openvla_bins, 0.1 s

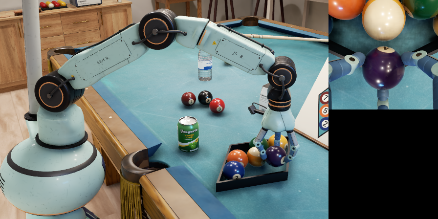R 330 128 1070, 7 90 42, 98 -14 14, 57, tips 0 -37 146, 32 18 147, -32 18 146. Base. Camera 664, -6 -90 -42

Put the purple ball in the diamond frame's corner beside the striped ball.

128 133 130 128 128 128 76 128 128 128 128 128 128 128 128 128 128 128 128
